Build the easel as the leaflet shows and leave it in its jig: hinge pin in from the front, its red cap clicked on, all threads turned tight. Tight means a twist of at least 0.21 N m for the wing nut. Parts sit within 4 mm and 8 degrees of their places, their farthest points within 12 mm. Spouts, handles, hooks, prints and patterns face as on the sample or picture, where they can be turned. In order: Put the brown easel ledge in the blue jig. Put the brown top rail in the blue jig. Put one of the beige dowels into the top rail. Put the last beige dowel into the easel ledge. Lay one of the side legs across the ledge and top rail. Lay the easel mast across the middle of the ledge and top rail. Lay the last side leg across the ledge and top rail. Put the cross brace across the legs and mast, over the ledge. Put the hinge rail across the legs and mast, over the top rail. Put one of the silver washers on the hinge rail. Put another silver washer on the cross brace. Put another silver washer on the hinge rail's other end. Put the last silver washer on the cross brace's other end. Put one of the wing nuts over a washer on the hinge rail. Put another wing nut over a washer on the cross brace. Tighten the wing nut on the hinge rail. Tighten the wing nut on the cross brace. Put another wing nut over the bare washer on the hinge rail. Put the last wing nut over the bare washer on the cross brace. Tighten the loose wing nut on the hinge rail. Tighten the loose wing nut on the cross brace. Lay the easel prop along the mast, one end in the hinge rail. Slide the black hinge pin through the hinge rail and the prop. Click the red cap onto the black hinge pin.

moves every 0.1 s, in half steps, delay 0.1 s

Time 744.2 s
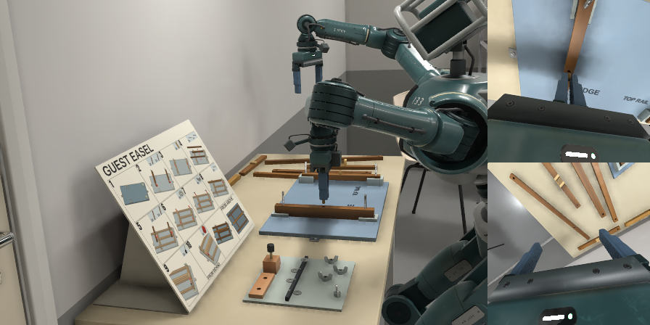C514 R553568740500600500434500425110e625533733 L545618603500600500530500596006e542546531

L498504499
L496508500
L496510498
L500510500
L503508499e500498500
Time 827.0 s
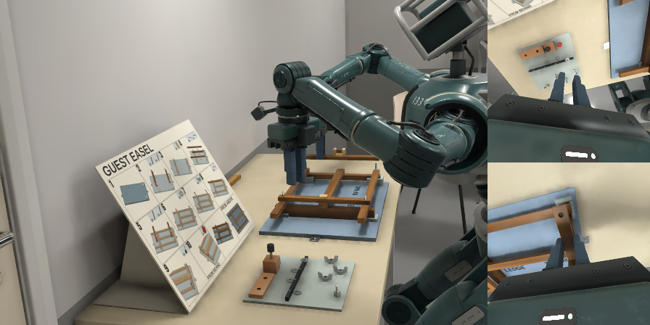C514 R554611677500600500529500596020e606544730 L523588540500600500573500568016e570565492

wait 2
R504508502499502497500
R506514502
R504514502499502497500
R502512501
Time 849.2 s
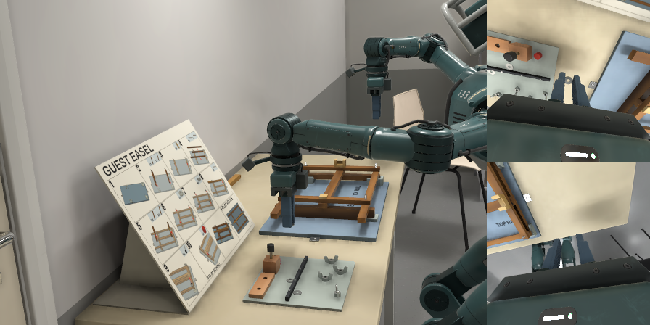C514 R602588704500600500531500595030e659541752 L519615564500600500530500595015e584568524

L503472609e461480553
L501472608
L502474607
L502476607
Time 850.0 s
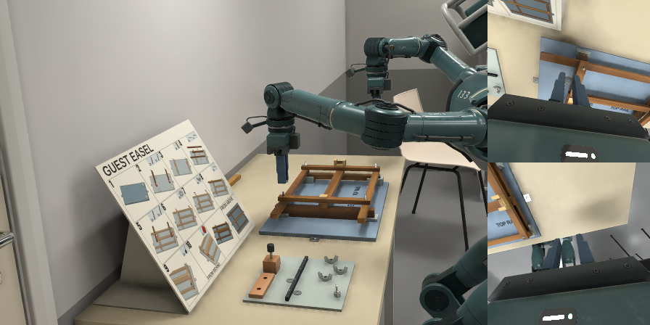C514 R603588704500600500531500595030e659541752 L520607608500600500530500595015e569562551

L499536534
L500528511
L500516500
L501510498
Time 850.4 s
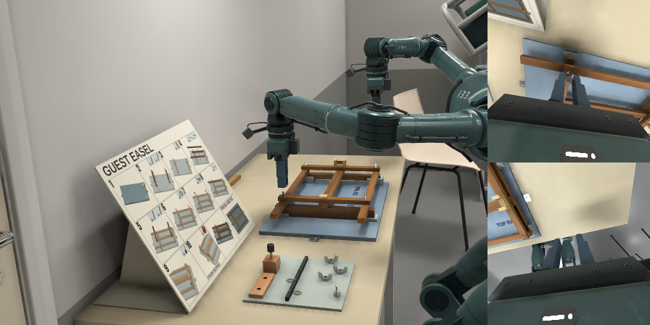C514 R603588704500600500531500595030e659541752 L520612610500600500530500595015e568565554

hold
L500504500
hold
hold
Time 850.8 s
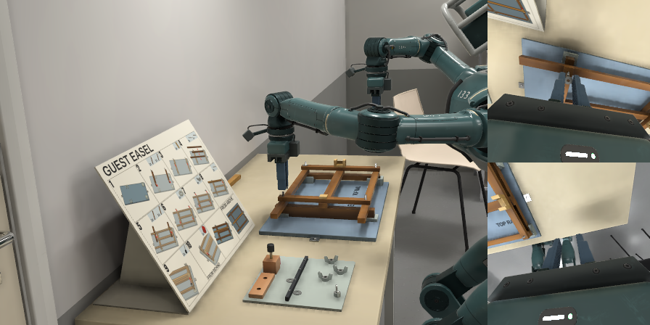C514 R603588704500600500531500595030e659541752 L520613610500600500530500595015e568565554

hold
L494504500
L487506499
L489508500
L497508501
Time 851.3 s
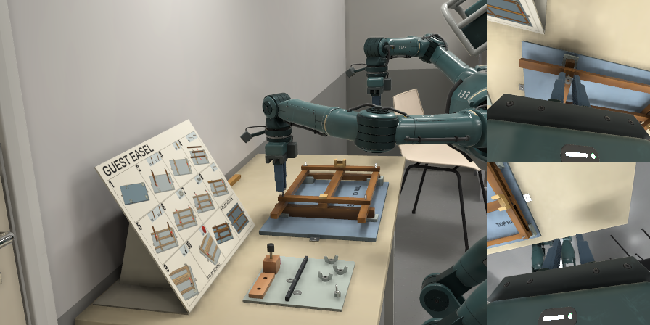C514 R602588704500600500531500595030e659541752 L518614610500600500530500596015e568565555

L502508501
L503508499
L500508500
L500508500
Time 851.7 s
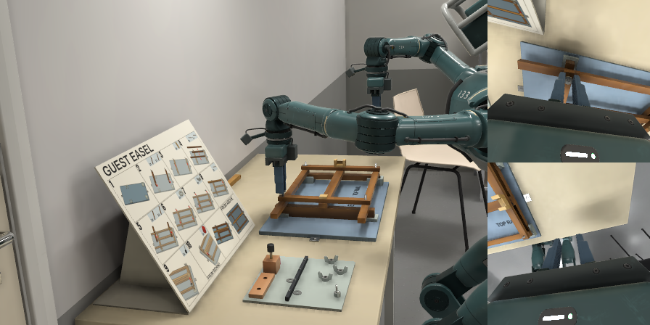C514 R603588704500600500531500595030e659541752 L518615610500600500530500595015e568566555

hold
L500502500
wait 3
L500502500
L500506500
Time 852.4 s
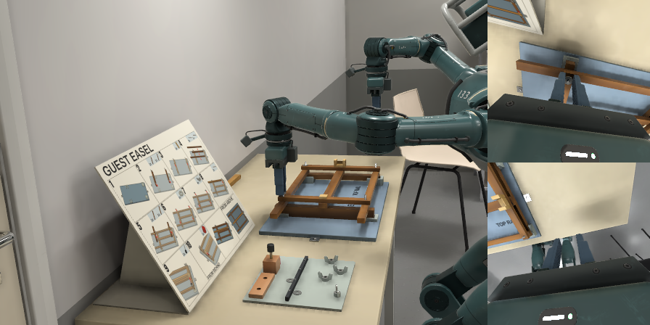C514 R603588704500600500531500595030e659541752 L518616610500600500530500595015e568567555

L500508500
L500508500
hold
hold
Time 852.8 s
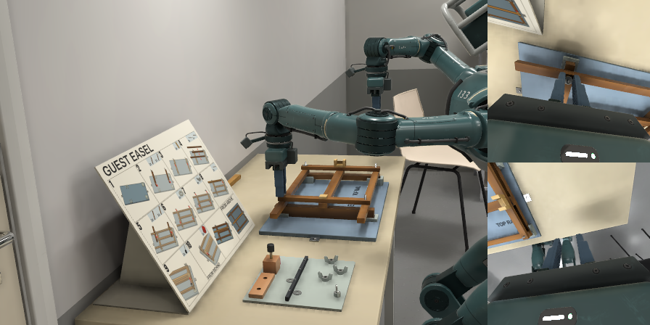C514 R603588704500600500531500595030e659541752 L518618610500600500530500595015e568567555

hold
L500500500502500501510
L500500500502500501509
hold
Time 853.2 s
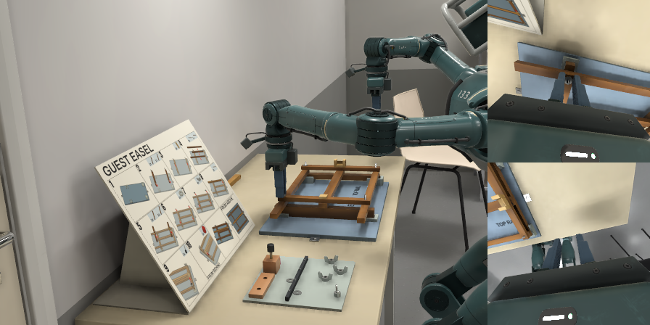C514 R603588704500600500531500595030e659541752 L518618610499600501530500595024e568567554

hold
hold
hold
R503496514 L500486500
R509492530 L499472497
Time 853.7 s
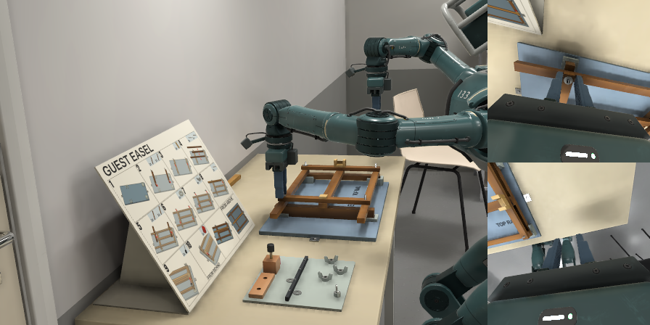C514 R603587706500600500531500595030e660541753 L518616610499600501530499595024e568567554

R519484555 L500452485
R525480577 L500444463498500499503
R528486585 L498464430
R525496577 L496492403
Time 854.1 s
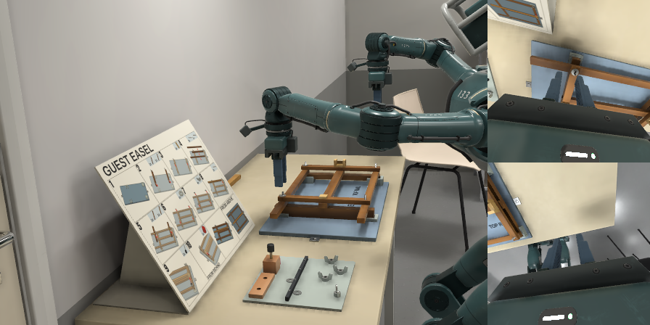C514 R608584722500600500531500595030e670547757 L518607600499600500530500595027e570563550

R514512545 L495508390
R504522517e514508503 L495510390
R501518503 L496510388
L496508388
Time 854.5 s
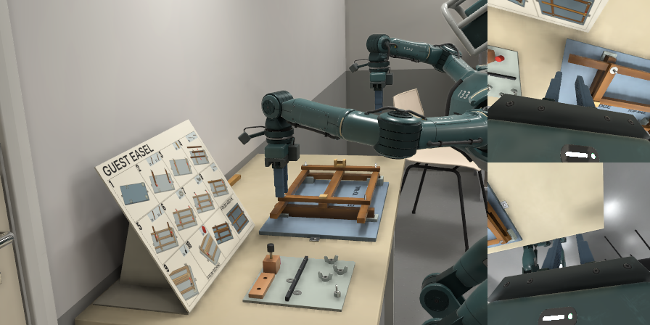C514 R609587726500600500531500595030e675550758 L517609579500600500530500595027e577565534

R501502498 L495508390
L494508392
L497508391e535500456
L498506389
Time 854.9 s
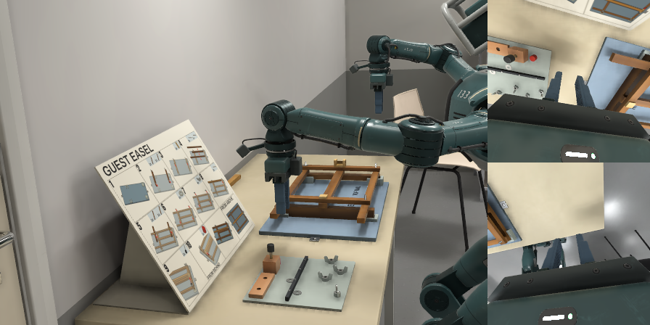C514 R609587725500600500531500595030e675550758 L517611555500600500530500595027e584566524

L496506388
L494508392
L495508390
L497512395
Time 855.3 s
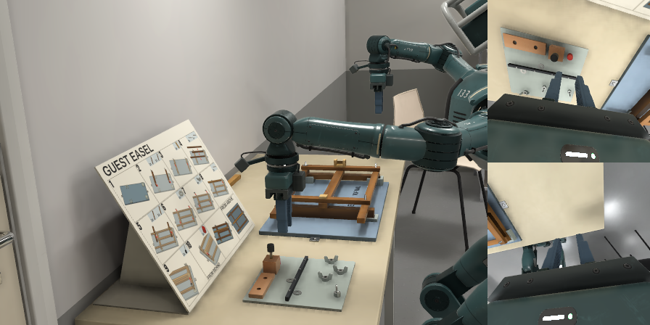C514 R609588725500600500531500595030e675550758 L516613528500600500530500595027e589567518

L497534417
L499554445
L498554473500500500500
L499538491
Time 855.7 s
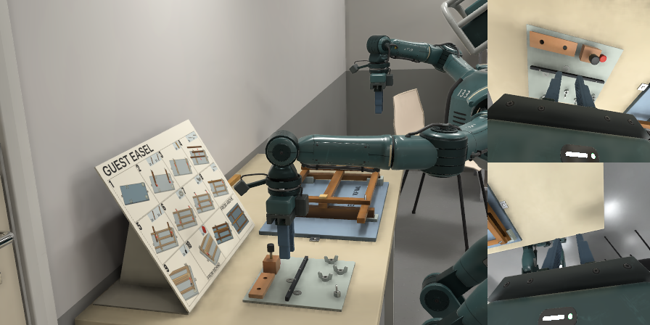C514 R609587725500600500531500595030e675550758 L516621518500600500530500595027e591570517

L499520502
hold
hold
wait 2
L500508500
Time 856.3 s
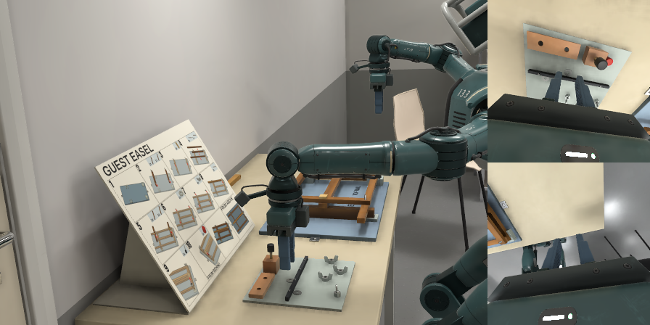C514 R609587725500600500531500595030e675550758 L516624518500600500530500595027e591571517

L501520498
L501532498
L500534500
L499532502
